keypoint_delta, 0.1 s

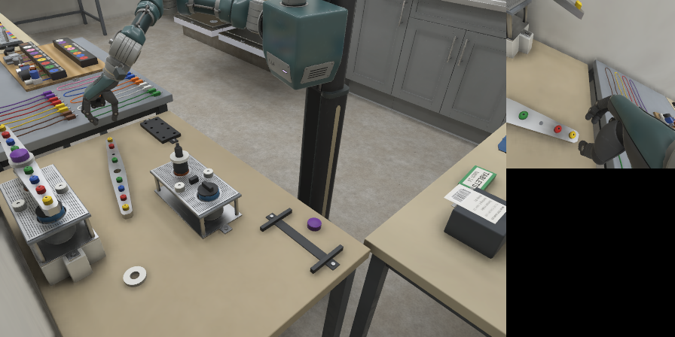R -456 561 999, 1 100 1, -97 1 -24, 39, tips 15 20 124, 24 74 126, 6 74 125, -9 40 65, -21 39 59. Base. Camera 1458, -1 60 80, 100 1 0

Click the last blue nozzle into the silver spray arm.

R501477500501499511498499489t500499500i500500499m500500499r500500500l500500500 B500500500
